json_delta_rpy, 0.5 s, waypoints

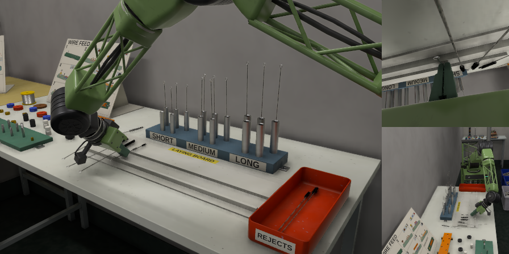R 1009 -130 791, -9 -70 -71, 99 -12 0, 0. Base. Camera 401 610 1206, 45 -83 -33, -88 -47 -1

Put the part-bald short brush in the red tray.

{"arm": {"position": {"x": -146.0, "y": 29.6, "z": 44.3}, "rotation": {"roll": 0.7, "pitch": 0.1, "yaw": -0.2}}, "base": {"forward": 0.1, "left": 0.0, "turn_left": 0.0}}
